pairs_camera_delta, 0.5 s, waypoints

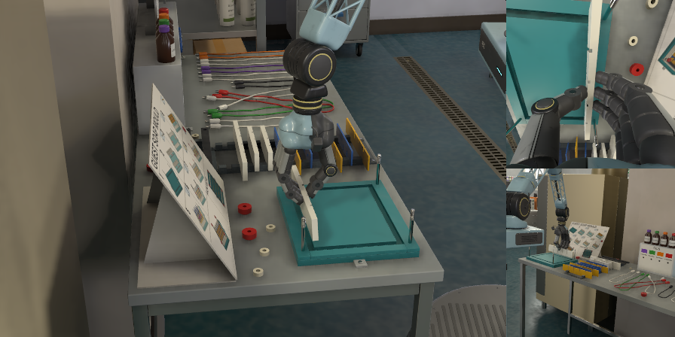R 107 42 1626, -2 91 40, -99 3 -12, 6, tips 0 -16 175, 30 14 178, 0 13 178, -30 13 177. Base. Camera 1736, -2 -90 -44

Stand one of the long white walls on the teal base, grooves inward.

position x=-6 y=+11 z=+2 rotation rx=+0.3 ry=+0.9 rz=-1.8 grip=-6 thumb thumb_x=+0 thumb_y=+22 thumb_z=-11 index index_x=+0 index_y=-11 index_z=-4 middle middle_x=+0 middle_y=-12 middle_z=-5 ring ring_x=+0 ring_y=-11 ring_z=-5 | base forward=+0 left=+0 turn_left=+0.0
